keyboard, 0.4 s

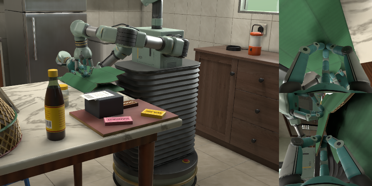R -309 403 1838, 63 15 -76, 20 92 35, 7, tips 0 -20 143, 5 -6 147, -4 -4 147. L -273 393 1703, 10 99 8, -81 13 -58, 7, tips 0 11 146, 10 -5 146, -11 -5 146. Base. Camera 453, 1 27 96, 100 -2 0

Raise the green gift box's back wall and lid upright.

R> d1 z18 L> z2 middle 1 -2 1
